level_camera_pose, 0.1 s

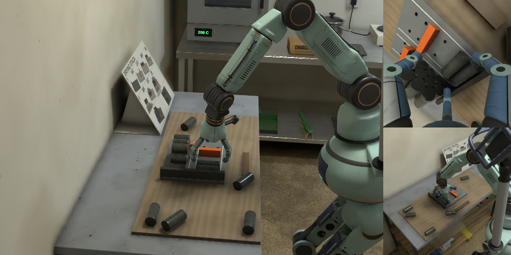R 77 896 1621, -8 95 31, 5 31 -95, 107, tips 0 -62 147, 53 31 147, -53 31 147. Base. Camera 993, 1 44 90, 100 -2 0
R519724655492595531505531405107t500500500i500500500m500500500 B500500500

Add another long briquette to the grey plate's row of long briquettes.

R523723649483594530532534411108
